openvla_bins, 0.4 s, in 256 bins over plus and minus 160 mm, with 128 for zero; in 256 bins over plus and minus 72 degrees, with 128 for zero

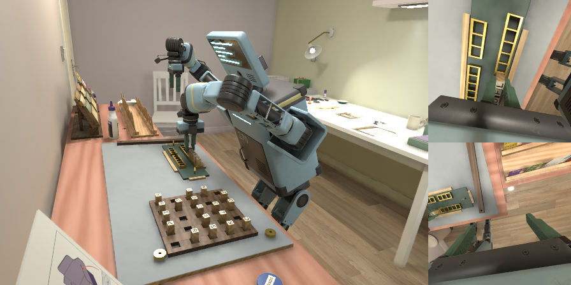R -202 -283 1471, -4 94 35, -39 -33 86, 110. L -106 24 1250, -5 94 35, 92 -9 37, 16. Base. Camera 1509, 4 -94 -35

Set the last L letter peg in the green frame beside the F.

128 128 128 128 128 128 255 128 132 129 128 128 128 78 128 128 128
